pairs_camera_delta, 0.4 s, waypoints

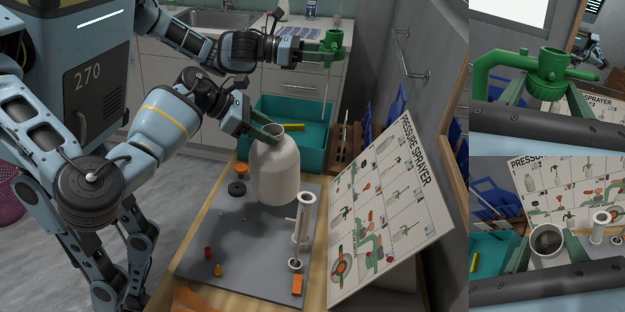R 85 -54 820, 85 42 32, -3 64 -77, 52. L 231 -253 879, 98 11 -16, -20 53 -83, 63. Base. Camera 651, 1 -84 -55

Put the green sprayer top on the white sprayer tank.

R: position x=+13 y=+1 z=+15 rotation rx=-7.2 ry=-5.5 rz=+7.4 grip=-13 | L: position x=+1 y=+0 z=+1 rotation rx=+1.0 ry=+0.0 rz=-0.4 grip=-14 | base forward=+0 left=+0 turn_left=+0.0
